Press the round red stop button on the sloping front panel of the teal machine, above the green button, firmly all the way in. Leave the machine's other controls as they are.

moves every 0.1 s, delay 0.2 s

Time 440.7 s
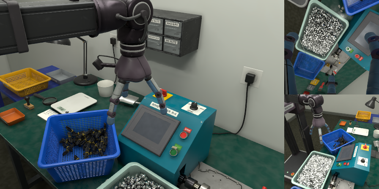C528 R494585386500600500565500576142t500418647i571541647m429541647e474523371

hold
Rt500508503i497498502m503498502
Rt500537510i482492507m517490507
Rt500569507i462482510m536479510
Rt500592489i451476507m547472507
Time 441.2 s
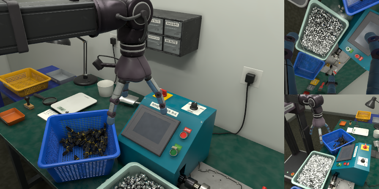C528 R494585386500600500565500576142t500422648i570540647m430540647e474523371

Rt500580476i455477502m542475503
Rt500548478i472485499
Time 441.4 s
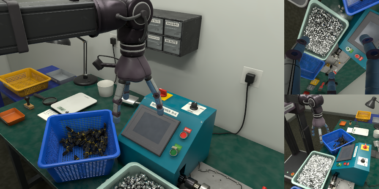C528 R494585386500600500565500576105t500451656i557534653m443533653e474523371

Rt500519488i494497500m506496500
Rt500505496i498499499m503498498
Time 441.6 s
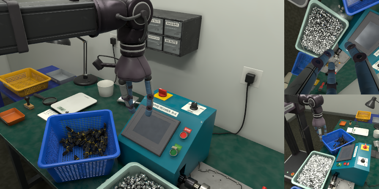C528 R494585386500600500565500576035t500510646i526519657m471516657e474523371

Rt500494504i495496492m509495491
Rt500481511i495494473m507497474
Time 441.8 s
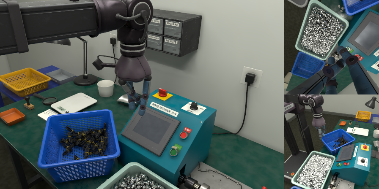C528 R494585386500600500565500576031t500528634i516514656m482510656e474523371

Rt500477511i499495459m501500458
Rt500476510i506500463m496503464
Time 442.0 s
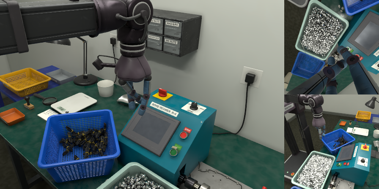C528 R494585386500600500565500576022t500526636i512511652m487507652e474523371

Rt500481508i505504474m495505477
Rt500489505i502503490m499503487
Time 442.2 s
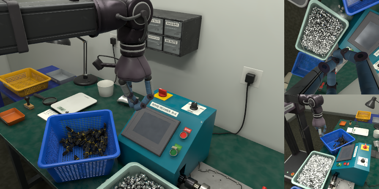C528 R494585386500600500565500576015t500518639i513506628m487505628e474523371

Rt500496501i503502497m497502495
Rt500498500i501501498
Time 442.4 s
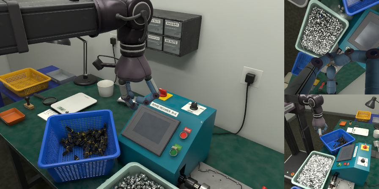C528 R494585386500600500565500576007t500502646i515508611m486508612e474523371

R503500500500498498500
R508500500499495496500
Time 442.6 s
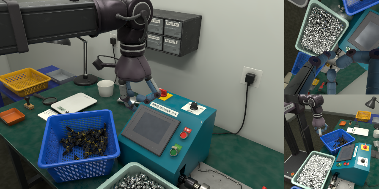C528 R494585386500600500565500576009t500502646i516509610m485509609e474523371

R515499500498490492500
R522498501497485488500
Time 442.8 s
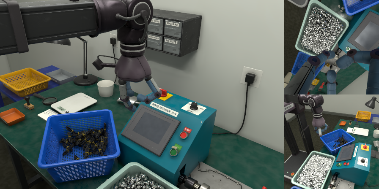C528 R494585386500600500565500576009t500500647i516510609m484509609e474523371

R528497503497482484500
R531495505497480482500
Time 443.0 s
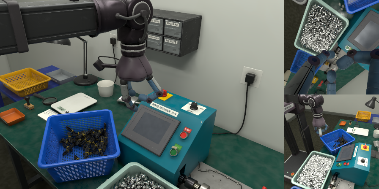C528 R496585386504600499560498580009t500500646i516510608m484509609e474523372

R532493507496479482500
R532491508496478482500
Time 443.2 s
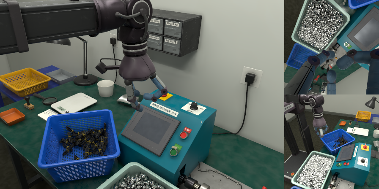C528 R500585386510599498555496584009t500500646i516510608m484509609e473523372

R532489510496478482500
R531488512496478481500
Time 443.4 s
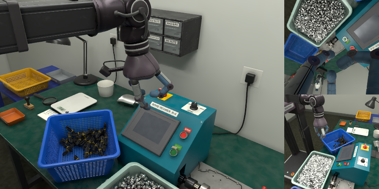C528 R505584387520598498545493589009t500500646i516510608m484509609e473523373

R530486515496478481500
R528485517496478481500
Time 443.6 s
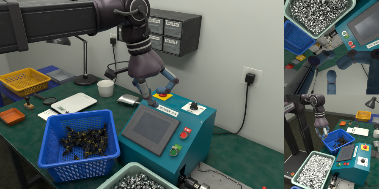C528 R510583389528596499534491594009t500500646i516510608m484509609e472523374

R527483519496478481500
R525481521497479481500
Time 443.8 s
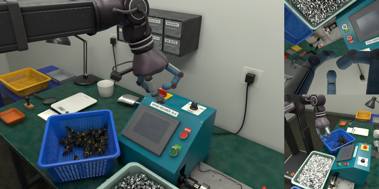C528 R515581391537593501522490597009t500500646i516510608m484509609e472524375

R523480523497479481500
R521479524497479482500
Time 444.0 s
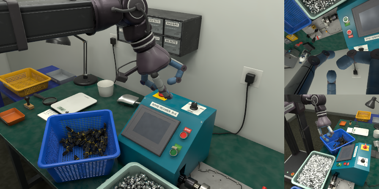C528 R519578393546589503510491599009t500500646i516510608m484509609e471524376

R519478526496478482500
R518477527496478482500
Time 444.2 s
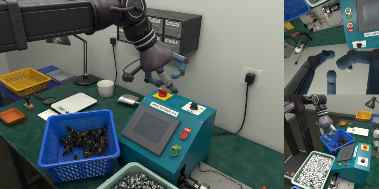C528 R523575397554584507498492600009t500500646i516510608m484509609e471524376

R515477527496479482500
R512478527497480483500
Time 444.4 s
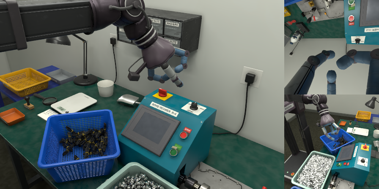C528 R526572401560579512487495599009t500500646i516510608m484509609e470524377

R509481524497483485500
R506484520498486488500
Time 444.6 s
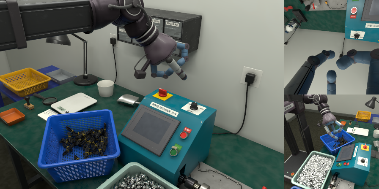C528 R529569405565574518475499597009t500500646i516510608m484509609e470523378

R504488514499490491500
hold
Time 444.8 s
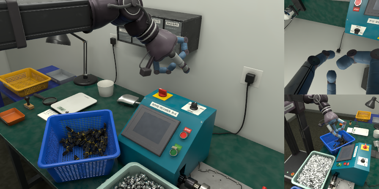C528 R531566409569569523466503594009t500500646i516510608m484509609e469523379

hold
hold
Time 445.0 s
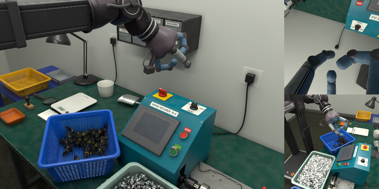C528 R532563412571565526461506592009t500500646i516510608m484509609e469523379

hold
hold
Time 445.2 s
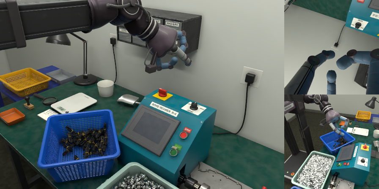C528 R532563413572564528459507591009t500500646i516510608m484509609e469523379

hold
R500503500e500503500
R500508500e500508501
R500514500e500515501
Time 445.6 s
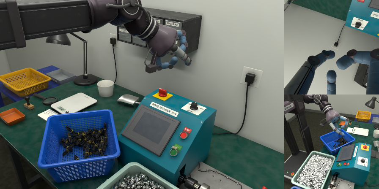C528 R532562413572563528458507591009t500500646i516510608m484509609e468523379

R500521500e500521500
R500527500e501526501
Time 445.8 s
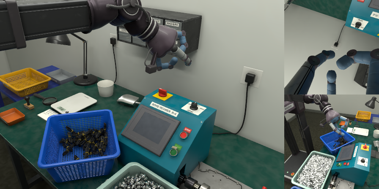C528 R532563413572563528458507591009t500500646i516510608m484509609e468525379

R500534499e502530501
R500539499e503532502
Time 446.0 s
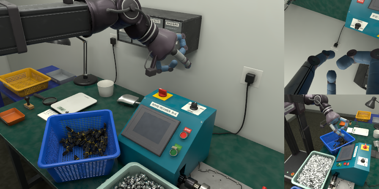C528 R532566413572563528458507591009t500500646i516510608m484509609e468527379

R500540499e503533502
R500538500e502533502
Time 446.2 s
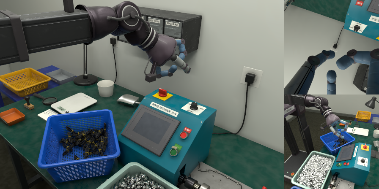C528 R532570413572563528458507591009t500500646i516510608m484509609e468531379

R500537500e501533501
R500536500e501533501
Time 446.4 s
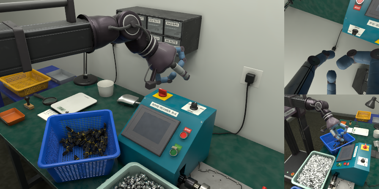C528 R532577413571565528458507591009t500500646i516510608m484509609e469538379

R500536500e500533501
R500536500e500533501
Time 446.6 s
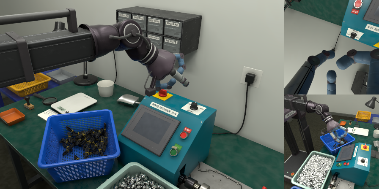C528 R532581413571565528458507591009t500500646i516510608m484509609e469541379

R500535500e500533501
R500537500e501533501
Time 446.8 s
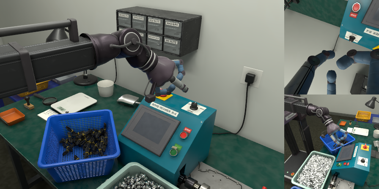C528 R532587413571565528458507591009t500500646i516510608m484509609e469548379

R500537500e501533501
R500536500e500533501
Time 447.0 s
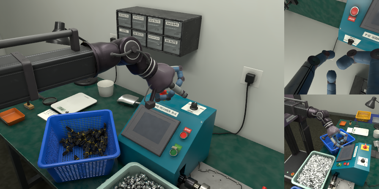C528 R532592413571565528458507591009t500500646i516510608m484509609e469553379

R500536500e500533501
R500536499e500533501
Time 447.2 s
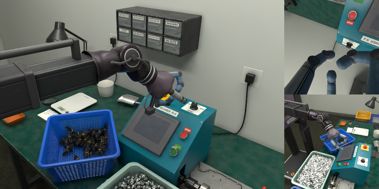C528 R532596413571565528458507591009t500500646i516510608m484509609e469556379

R500536500e500533501
R500536500e500533501
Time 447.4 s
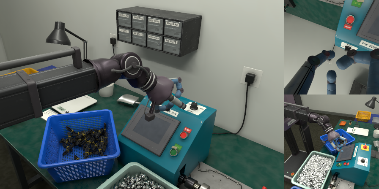C528 R532601413571565528458507591009t500500646i516510608m484509609e469561379

R500536500e500533501
R500536500e500533500
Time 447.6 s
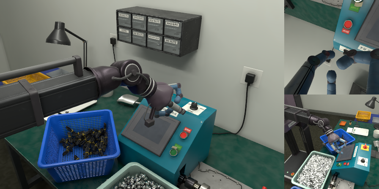C528 R532606413571565528458507591009t500500646i516510608m484509609e469566379

R500534500e499533500
R500530499e498533499
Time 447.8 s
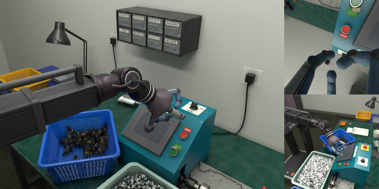C528 R532611413571565528458507591009t500500646i516510608m484509609e469571379

R500524499e497527499
R500517500e498519500
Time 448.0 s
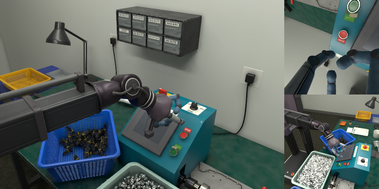C528 R532617413571565528458507591009t500500646i516510608m484509609e469578379

R500509500
hold
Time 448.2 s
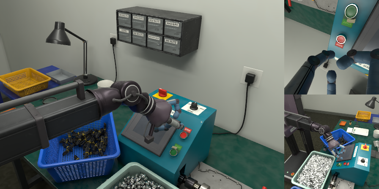C528 R532621413572564528458507591009t500500646i516510608m484509609e469582379

hold
hold
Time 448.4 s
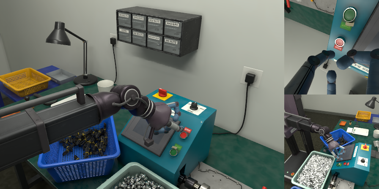C528 R532622413572563528458507591009t500500646i516510608m484509609e468583379

R501505502499500503500
R503509505498500506500
R506515508496500509500
